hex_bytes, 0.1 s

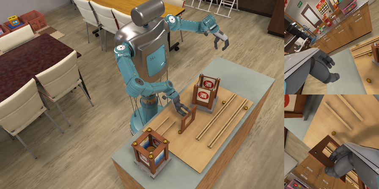R 191 1115 861, 72 3 -70, -2 100 2, 26, tips 15 26 124, 21 67 125, 5 68 125. L 474 951 1308, 0 100 0, -94 0 34, 30, tips 15 -25 125, 21 -69 126, 4 -69 126. Base. Camera 2101, -7 73 68, 100 10 0

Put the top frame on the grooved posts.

8097E0801800800800E1F800800800800800800800800800800800800800800800B0F800800800800800800800800800800800800
